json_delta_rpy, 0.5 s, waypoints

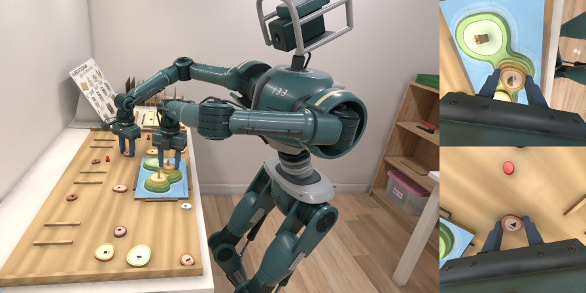R 500 -367 21, 0 0 -100, 58 -81 0, 40. L 383 -152 63, 0 0 -100, -83 56 0, 48. Base. Camera 618 745 574, -39 -82 -42, -92 39 9

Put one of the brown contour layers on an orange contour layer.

{"right": {"position": {"x": 0.0, "y": 0.1, "z": 0.0}, "rotation": {"roll": -0.1, "pitch": 0.0, "yaw": 0.0}, "grip": 0.26}, "left": {"position": {"x": 0.1, "y": 0.0, "z": 1.1}, "rotation": {"roll": -0.1, "pitch": -0.1, "yaw": 0.0}, "grip": 0.54}}
